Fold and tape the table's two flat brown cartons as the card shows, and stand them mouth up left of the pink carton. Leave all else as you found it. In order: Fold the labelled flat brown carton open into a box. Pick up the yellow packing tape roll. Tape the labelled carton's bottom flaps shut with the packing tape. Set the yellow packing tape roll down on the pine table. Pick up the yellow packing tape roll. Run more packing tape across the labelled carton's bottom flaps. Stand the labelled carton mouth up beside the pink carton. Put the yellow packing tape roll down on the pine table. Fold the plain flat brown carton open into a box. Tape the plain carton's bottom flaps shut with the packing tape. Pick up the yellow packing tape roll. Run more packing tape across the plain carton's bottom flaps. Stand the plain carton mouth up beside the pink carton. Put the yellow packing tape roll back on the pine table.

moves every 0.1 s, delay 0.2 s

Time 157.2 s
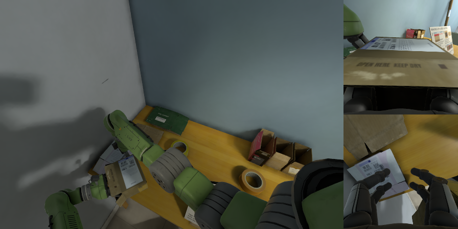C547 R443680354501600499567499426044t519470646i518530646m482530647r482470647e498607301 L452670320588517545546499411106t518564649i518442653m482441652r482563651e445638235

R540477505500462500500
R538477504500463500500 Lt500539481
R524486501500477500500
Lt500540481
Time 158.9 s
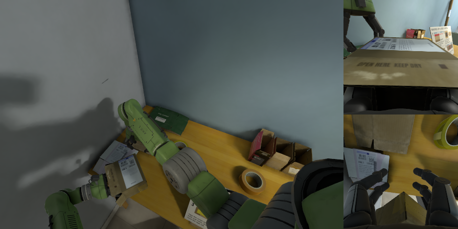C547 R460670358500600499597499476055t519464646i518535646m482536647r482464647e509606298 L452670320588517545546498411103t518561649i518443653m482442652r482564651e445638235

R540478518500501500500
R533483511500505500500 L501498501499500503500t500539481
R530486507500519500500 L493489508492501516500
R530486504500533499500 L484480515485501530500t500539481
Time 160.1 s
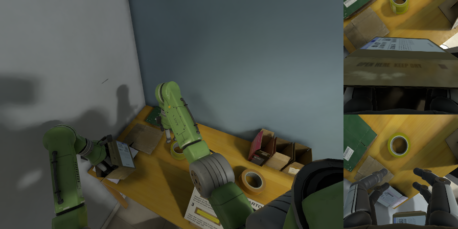C547 R498652364500600500521500402055t519464646i518536646m482536647r482464647e528607294 L435655335526596512544499410106t518564649i518442653m482441652r482563651e441618260

R524492494500540499500 L491487511489501522500
R523491493499540499500 L498495502497501508500
R523491492499540500500
R523491492499540500500 Lt500539481
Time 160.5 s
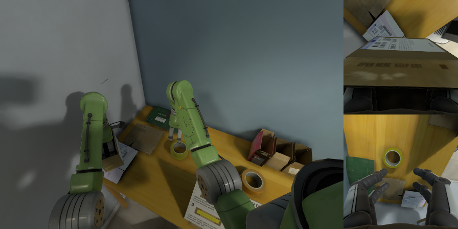C547 R509649361499600501461500408055t519464646i518536646m482536647r482464647e533609290 L428648341486599492543499410103t519561649i518442653m482442652r482564651e444609272

R523492493499540499500 L500500498500500500500
R521492495499537499500 Lt500540481
R513495497500523499500 Lt500539480
R505498499500508500500
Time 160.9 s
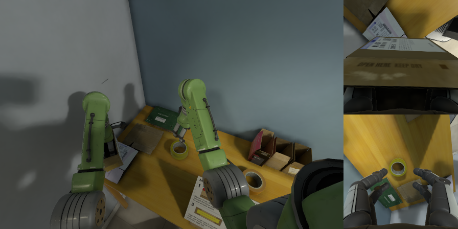C547 R519645359500600500415500447055t519464646i518536646m482536647r482464647e537610288 L428648341485599493543500410104t519563649i518443653m482442652r482564651e445609272

L500500499t500537480
hold
hold
hold
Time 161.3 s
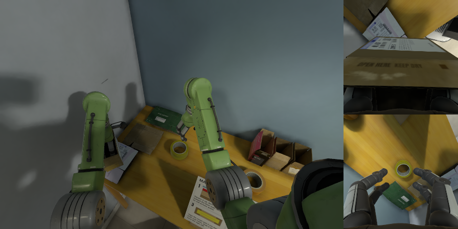C547 R521644358499600500409499459055t519464646i518536646m482536647r482464647e537610288 L428649341485599493543500410106t519564649i518443653m482442652r482564651e445609272

R499500499 L499499499
hold
R499500499 Lt500536480
hold
hold
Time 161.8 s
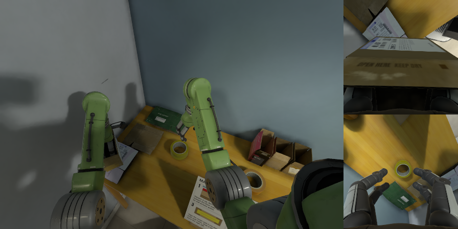C547 R521644358500600500409500459055t519464646i518536646m482536647r482464647e537610288 L428648341485599493543500410106t519564649i518443653m482442652r482564651e444609272

R500499498
Lt500539480 B500500498
Lt500540480 B501500490
B503499480
B505498469
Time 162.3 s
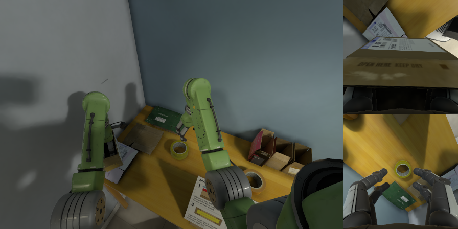C547 R521644358500600500409500459055t519464646i518536646m482536647r482464647e537610288 L428648341485599493543500410103t519563649i518443653m482442653r482564651e445609273

B506498459
B507498450
B508497442
B509496435
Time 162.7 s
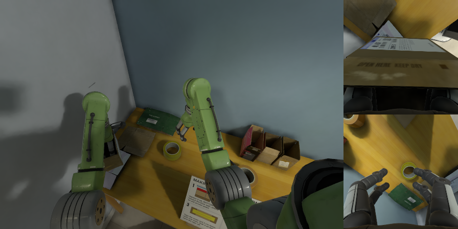C547 R521644358500600500409500459055t519464646i518536646m482536647r482464647e537610288 L428649341485599493543500410106t519565649i518443653m482442653r482564651e445609273

Lt499537480 B510496429
B510496425
B511496422
B511496421
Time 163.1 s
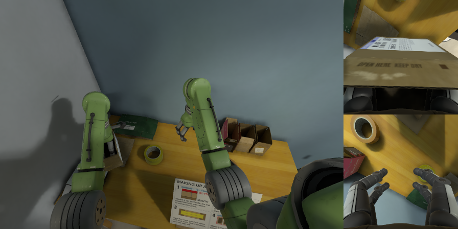C547 R521644358500600500409500459055t519464646i518536646m482536647r482464647e539610287 L428648341485599493543500410106t519565649i518443653m482442653r482564651e446609274

B511496421
B511496423
B510496427
B509496431
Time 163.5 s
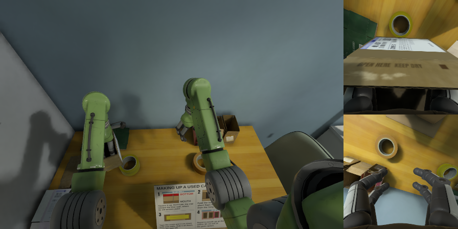C547 R521645358499600500409500459055t519464646i518536646m482536647r482464647e537610288 L428649341485599493543500410106t519565649i518443653m482442653r482564651e445609272

B509497438
B508498445
R499499499500500499500 Lt499536480 B506498453
B505498462
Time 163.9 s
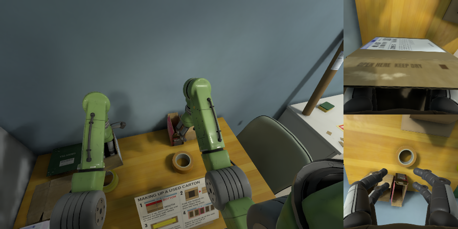C547 R520644358499600500409499459055t519464646i518536646m482536647r482464647e536610288 L428648341485599493543500410106t519565649i518443653m482442653r482564651e444609272

B504498473
R500499498 B503499484
Lt499539480
hold
